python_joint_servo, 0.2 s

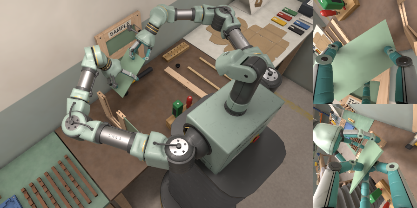R joints 94 27 -87 82 -71 68 -66, 554 32 408, -6 76 -65, 3 -65 -76, 1, tips 0 -11 132, 6 5 132, -5 5 132. L joints 85 36 -72 91 -110 99 117, 549 107 353, 2 -45 -89, -6 89 -45, 120, tips 0 61 151, 65 -30 149, -65 -30 149. Torso joints 491. Base. Camera -126 426 1233, 43 -32 -84, -64 -77 -3
right.servo_j([1.638, 0.477, -1.525, 1.437, -1.244, 1.179, -1.147])
right.gripper.move(0.001)
right.move_thumb(0.000, -0.011, 0.132)
right.move_index(0.006, 0.005, 0.132)
right.move_middle(-0.005, 0.005, 0.132)
left.servo_j([1.484, 0.633, -1.260, 1.581, -1.917, 1.727, 2.047])
left.gripper.move(0.120)
left.move_thumb(0.000, 0.061, 0.151)
left.move_index(0.065, -0.030, 0.149)
left.move_middle(-0.065, -0.030, 0.149)
torso.move(0.491)
base.move(0.000, 0.000, 0.000)

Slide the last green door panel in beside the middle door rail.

right.servo_j([1.637, 0.478, -1.525, 1.436, -1.244, 1.179, -1.148])
right.gripper.move(0.003)
right.move_thumb(0.000, 0.003, 0.122)
right.move_index(-0.011, -0.006, 0.115)
right.move_middle(0.011, -0.006, 0.115)
left.servo_j([1.484, 0.634, -1.260, 1.582, -1.916, 1.727, 2.046])
left.gripper.move(0.106)
left.move_thumb(0.000, 0.061, 0.152)
left.move_index(0.047, -0.025, 0.152)
left.move_middle(-0.047, -0.025, 0.153)
